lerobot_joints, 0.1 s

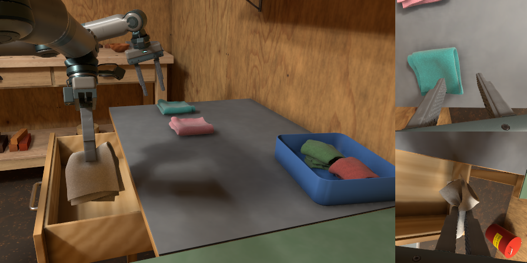R joints 109 25 -112 106 -84 100 75, 572 -214 876, 0 -47 -88, 1 -88 47, 12. L joints 85 30 -66 60 69 -93 -65, 828 310 891, 24 0 -97, -97 0 -24, 57. Torso joints 566. Base. Camera 566 -939 1203, 31 88 -35, 95 -32 3
{"right_j1.pos": 109.2, "right_j2.pos": 25.5, "right_j3.pos": -112.3, "right_j4.pos": 105.9, "right_j5.pos": -83.9, "right_j6.pos": 99.6, "right_j7.pos": 74.9, "right_grip.pos": 10, "left_j1.pos": 85.0, "left_j2.pos": 30.2, "left_j3.pos": -66.3, "left_j4.pos": 60.0, "left_j5.pos": 69.1, "left_j6.pos": -93.1, "left_j7.pos": -64.5, "left_grip.pos": 44, "t1.pos": 566.1, "forward.pos": 0.0, "left.pos": 0.0, "turn_left.pos": 0.0}

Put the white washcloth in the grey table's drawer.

{"right_j1.pos": 106.7, "right_j2.pos": 25.2, "right_j3.pos": -113.6, "right_j4.pos": 106.2, "right_j5.pos": -86.2, "right_j6.pos": 98.1, "right_j7.pos": 77.0, "right_grip.pos": 8, "left_j1.pos": 85.0, "left_j2.pos": 30.3, "left_j3.pos": -66.3, "left_j4.pos": 60.0, "left_j5.pos": 69.1, "left_j6.pos": -93.1, "left_j7.pos": -64.5, "left_grip.pos": 44, "t1.pos": 566.1, "forward.pos": 0.2, "left.pos": -0.1, "turn_left.pos": 0.0}
